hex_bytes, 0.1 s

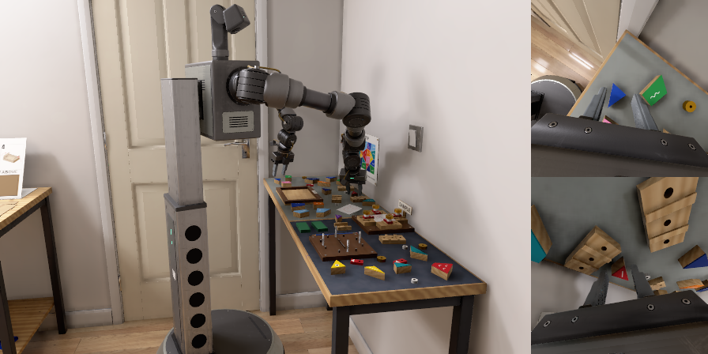R 395 498 1772, 19 87 46, -92 0 39, 40. L 64 472 2057, -19 93 32, 86 0 50, 45. Base. Camera 527, 0 23 97, 100 1 0

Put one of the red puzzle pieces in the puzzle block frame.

8017F8807800800800D1A80080080080080080097F800800800
